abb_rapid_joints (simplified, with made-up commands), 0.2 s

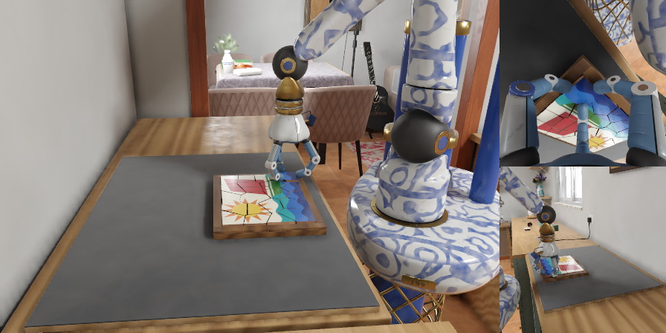R joints 35 -5 -45 138 -2 46 -122, 109 -265 34, 4 2 -100, 73 68 4, 37, tips 0 -26 133, 22 13 133, -24 14 133. Torso joints 468. Base. Camera 941 0 407, -85 -37 -37, -39 92 0
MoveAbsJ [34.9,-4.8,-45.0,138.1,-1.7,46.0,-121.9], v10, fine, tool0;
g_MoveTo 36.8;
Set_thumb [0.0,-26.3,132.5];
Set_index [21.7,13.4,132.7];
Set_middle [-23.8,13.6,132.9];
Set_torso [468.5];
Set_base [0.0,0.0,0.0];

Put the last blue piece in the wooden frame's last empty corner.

MoveAbsJ [34.8,-4.4,-45.2,138.2,-1.4,45.6,-123.2], v10, fine, tool0;
g_MoveTo 22.3;
Set_thumb [0.0,-23.1,131.3];
Set_index [16.5,11.5,130.5];
Set_middle [-15.8,8.8,128.1];
